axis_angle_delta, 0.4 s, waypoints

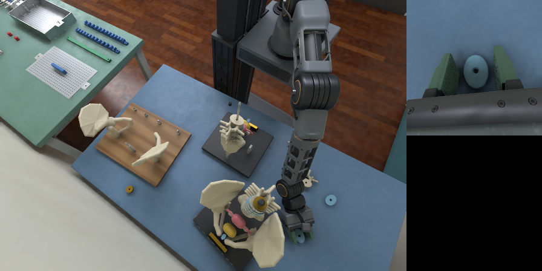R 490 -518 25, 70 -52 -49, -59 -80 1, 50. Base. Camera 248 -677 868, -31 27 -91, 77 63 -7

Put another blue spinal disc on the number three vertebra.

position: 0.0 0.0 0.0; gripper: 0.1
base: 0.0 0.0 0.0
